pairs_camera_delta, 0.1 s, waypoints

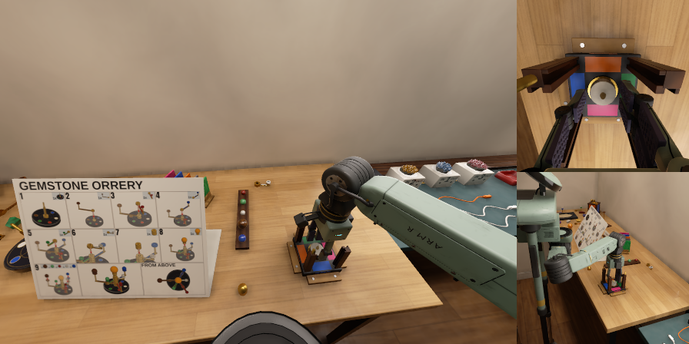R 168 204 479, 0 78 62, -11 -62 78, 46. Base. Camera 513, 0 -78 -62

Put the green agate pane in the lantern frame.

position x=+0 y=-15 z=-12 rotation rx=+0.0 ry=-0.3 rz=-0.4 | base forward=+1 left=+0 turn_left=+0.0
